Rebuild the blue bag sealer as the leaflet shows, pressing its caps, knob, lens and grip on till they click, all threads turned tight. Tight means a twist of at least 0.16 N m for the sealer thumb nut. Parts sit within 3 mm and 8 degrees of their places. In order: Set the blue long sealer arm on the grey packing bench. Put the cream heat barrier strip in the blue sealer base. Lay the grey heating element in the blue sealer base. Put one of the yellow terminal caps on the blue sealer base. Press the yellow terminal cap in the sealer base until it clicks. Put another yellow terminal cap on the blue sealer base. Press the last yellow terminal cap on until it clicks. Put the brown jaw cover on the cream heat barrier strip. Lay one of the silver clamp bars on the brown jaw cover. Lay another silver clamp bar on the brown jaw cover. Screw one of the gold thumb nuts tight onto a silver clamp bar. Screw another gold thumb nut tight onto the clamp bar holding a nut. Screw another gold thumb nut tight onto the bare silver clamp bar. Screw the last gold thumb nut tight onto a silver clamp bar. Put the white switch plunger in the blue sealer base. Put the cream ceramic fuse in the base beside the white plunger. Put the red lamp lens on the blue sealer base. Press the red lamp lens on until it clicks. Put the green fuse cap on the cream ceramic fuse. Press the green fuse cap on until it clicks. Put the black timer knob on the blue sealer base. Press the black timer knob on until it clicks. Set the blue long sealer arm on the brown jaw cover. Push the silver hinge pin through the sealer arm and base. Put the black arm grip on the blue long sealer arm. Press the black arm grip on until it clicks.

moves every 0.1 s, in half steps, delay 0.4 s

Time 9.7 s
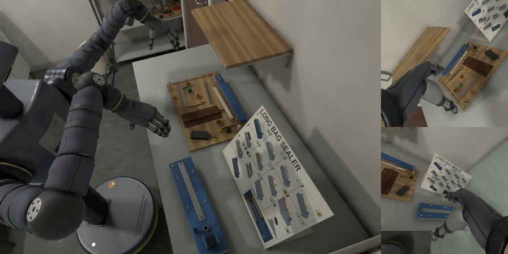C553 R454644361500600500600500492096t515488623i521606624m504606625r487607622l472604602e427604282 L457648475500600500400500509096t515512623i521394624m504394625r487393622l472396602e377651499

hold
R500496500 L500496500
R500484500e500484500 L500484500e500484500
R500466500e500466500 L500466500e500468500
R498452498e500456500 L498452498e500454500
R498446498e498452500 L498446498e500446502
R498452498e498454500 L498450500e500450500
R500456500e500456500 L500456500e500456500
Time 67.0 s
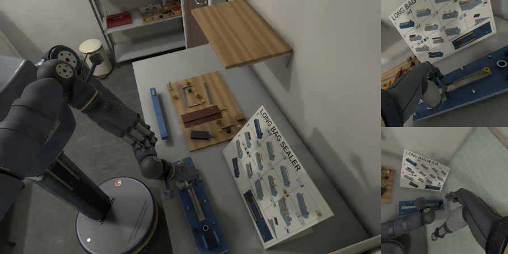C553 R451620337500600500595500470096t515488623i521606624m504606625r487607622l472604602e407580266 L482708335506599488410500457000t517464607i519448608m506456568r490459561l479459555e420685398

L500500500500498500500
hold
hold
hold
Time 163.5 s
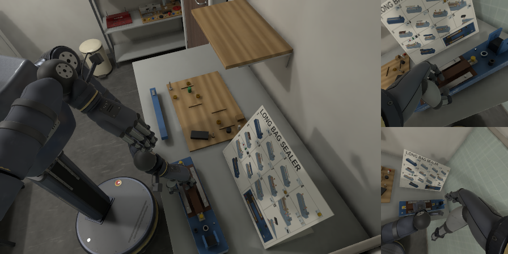C553 R451620337500600500595500470096t515488623i521606624m504606625r487607622l472604602e407580266 L474707332498597476405491471013t518473607i517434608m507456568r490459559l478461554e415688403

hold
hold
Lt500502504i499496505
Lt500513514i497484515l501500501
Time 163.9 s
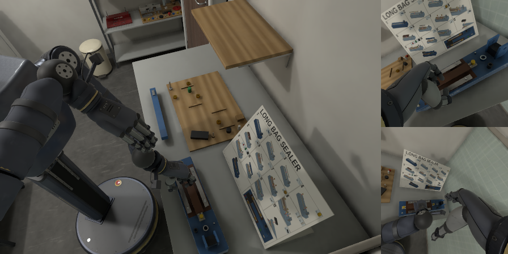C553 R451620337500600500595500470096t515488623i521606624m504606625r487607622l472604602e407580266 L474702332498597476405491471012t518472606i517434608m507457574r490460566l478460558e416687402

Lt500527518i498470516
Lt498534511i500468508
Lt498526502
Li501492498
Lt499505499
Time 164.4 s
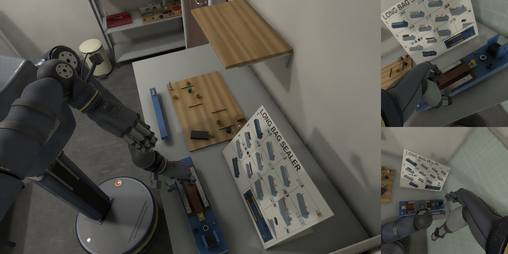C553 R451620337500600500595500470096t515488623i521606624m504606625r487607622l472604602e407580266 L474702332498597476405491471035t518486621i514415624m507457574r490460566l479461559e417687402

hold
hold
hold
hold
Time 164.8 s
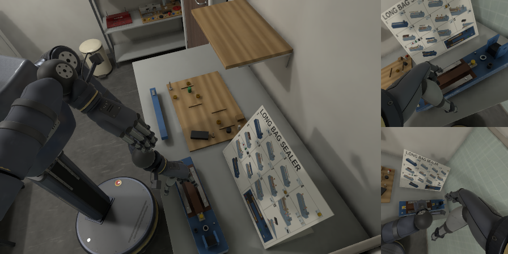C553 R451620337500600500595500470096t515488623i521606624m504606625r487607622l472604602e407580266 L474702332498597476405491471070t516512623i516398625m507457574r490460566l479461559e417687402

L503486507502502500500t500496501i500501500e513494505
L507474516502504500500t500485501i500509500e521490515
L517474534502510500500t500484501i500510500e529486537
L525484556504514501500t500487500e525488556
L535494575506520499500t500487500i500509499
L541504586506524499500t500486500i500511500
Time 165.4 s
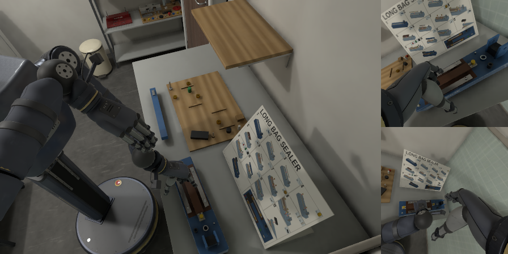C553 R451620337500600500595500470096t515488623i521606624m504606625r487607622l472604602e407580266 L474700333498597476405491471066t515510623i516402626m507457574r490460566l479461559e419686403

L542510591506524499500t500487500i500512500
L542514591507524497500t500490500i500512500
L542516589507524497500t500497500i500505500
L540516588507524497500t501481496i501519496m500500498r500500497l500500498
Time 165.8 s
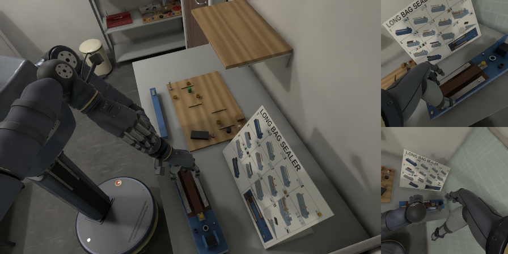C553 R451620337500600500595500470096t515488623i521606624m504606625r487607622l472604602e407580266 L480698346495598480402492483040t515490624i516414625m507457574r490460566l479461559e423684417

L540516588507522497500t500498500i499502500m499500500r500501500l500501500e497472581
L540518590507522497500t501487497i501515496m500500499r500500499l500500499
L542516591507522495500t499507502i499493502m500500501r500500501l500500501
L542516589505522495500l500500501
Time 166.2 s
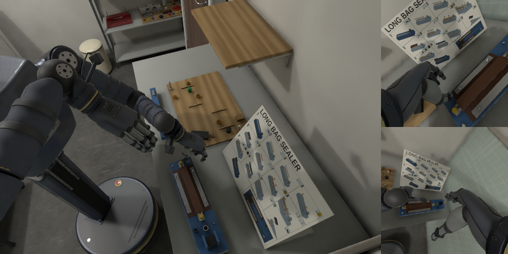C553 R451620337500600500595500470096t515488623i521606624m504606625r487607622l472604602e407580266 L489701365493599486400493500022t515479624i516427625m507457574r490460566l479461559e422680435

L540516588505520497500i499491502
L538518590505518497500
L538518590505518495500
L540518590505518495500
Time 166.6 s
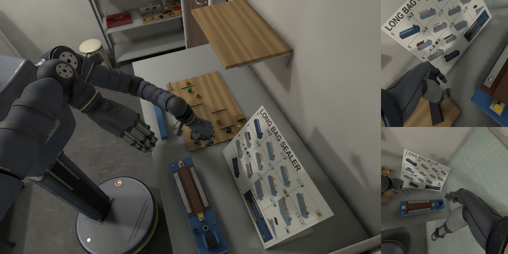C553 R451620337500600500595500470096t515488623i521606624m504606625r487607622l472604602e407580266 L498705385494600492402496517011t515472624i515434625m507457573r490460565l479461559e421674450

L538520588505518495500
L535522583505516495500
L530524572505512495500
L523524556503508497500
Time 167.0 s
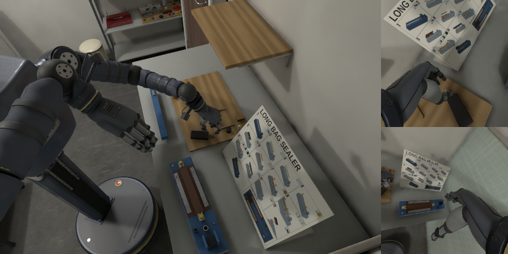C553 R451620337500600500595500470096t515488623i521606624m504606625r487607622l472604602e407580266 L506708402496600496404497529019t514477625i515429626m507457574r490460566l478461559e420669458

L515524536500506498500
L508522520500502498500
L503514507
L498506502
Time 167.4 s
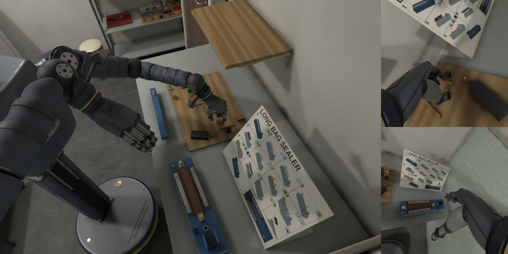C553 R451620337500600500595500470096t515488623i521606624m504606625r487607622l472604602e407580266 L514713421499600500408499540019t514477625i515429626m507457574r490460566l478461559e420664463

hold
hold
hold
L500500500
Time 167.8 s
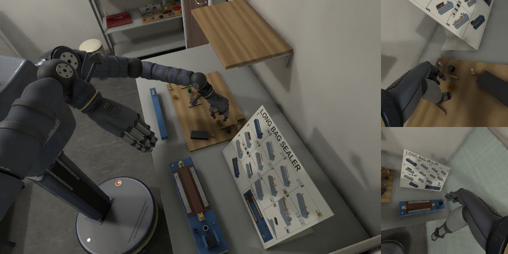C553 R451620337500600500595500470096t515488623i521606624m504606625r487607622l472604602e407580266 L516717425500600500409500542019t514477625i515429626m507457574r490460566l478461559e420664463

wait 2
L500506500500502500500
L500514498
L502522498
L502526500
L500522500
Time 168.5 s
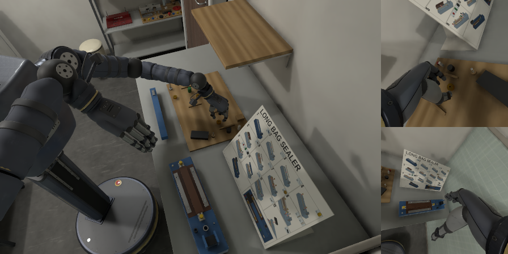C553 R451620337500600500595500470096t515488623i521606624m504606625r487607622l472604602e407580266 L516718425500600500409500542019t514477625i515429626m507457574r490460566l478461559e420664463

L498514500
hold
hold
L500500500
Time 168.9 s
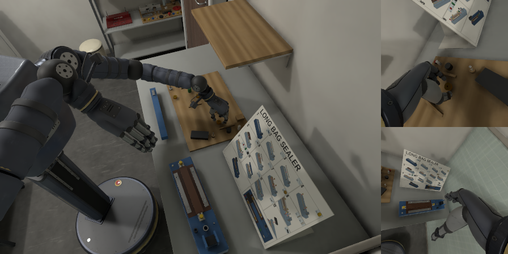C553 R451620337500600500595500470096t515488623i521606624m504606625r487607622l472604602e407580266 L516723425500600500409500542019t514477625i515429626m507457574r490460566l478461559e420666461

hold
Lt500494500i500505500
Lt500493500i500506500
Lt500493500i500506500
Lt500494500i500506500
Lt500495500i500506500
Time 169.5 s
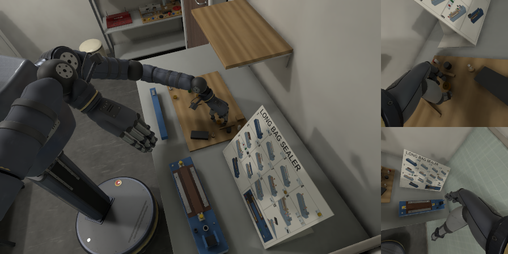C553 R451620337500600500595500470096t515488623i521606624m504606625r487607622l472604602e407580266 L516723425500600500409500542019t514477625i515429626m507457574r490460566l478461559e420666461

Lt500498499i500503499
Lt501494498i501507498m500500499r500500499l500500499
Lt502489496i502510496m500500497r500500497l501500497
Lt502487496i502512496
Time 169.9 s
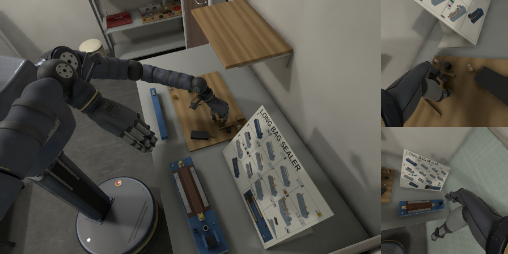C553 R451620337500600500595500470096t515488623i521606624m504606625r487607622l472604602e407580266 L516723425500600500409500542008t514469625i515436626m507457574r490460566l478461559e420666461

Lm500500497r500500497l501499497
Lt501489497m500500497r500500497
Lm500500497r500500497l500500498
Lm500500497r500500497l500500498
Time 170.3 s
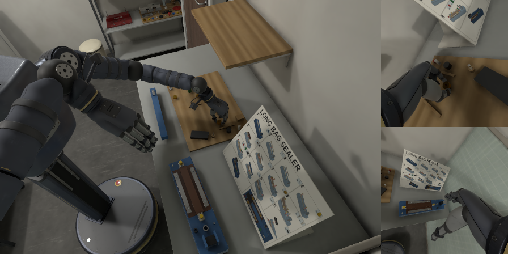C553 R451620337500600500595500470096t515488623i521606624m504606625r487607622l472604602e407580266 L516723425500600500409500542007t515468624i515437625m507457572r490460563l479461557e420666461

L500498500
L500490500m500500497r500499497l500499498
L498482500498500498500
L495474495496498491500t500489497m500500497l500499498
